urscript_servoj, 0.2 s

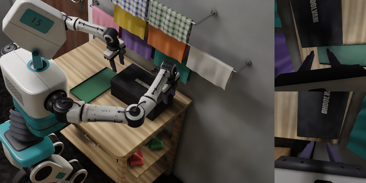R joints 92 49 -77 71 84 -90 -78, 610 -364 142, 26 5 -97, 95 15 26, 55. L joints 104 6 -94 74 90 -88 -13, 549 -6 144, 25 3 -97, -95 -16 -25, 55. Torso joints 280. Base. Camera -470 -1209 1480, 50 51 -70, 75 -65 7
servoj([1.6096, 0.8637, -1.3384, 1.2400, 1.4653, -1.5657, -1.3665]) # right
rq_move(145) # right
servoj([1.8172, 0.1109, -1.6326, 1.2913, 1.5688, -1.5363, -0.2300]) # left
rq_move(146) # left
set_torso([0.280])
set_base([0.000, 0.000, 0.0000])

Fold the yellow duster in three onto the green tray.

servoj([1.6215, 0.9090, -1.3129, 1.3274, 1.4599, -1.5547, -1.3222]) # right
servoj([1.8558, 0.1275, -1.6281, 1.3584, 1.5380, -1.5450, -0.1797]) # left
set_base([0.000, 0.000, 0.0002])
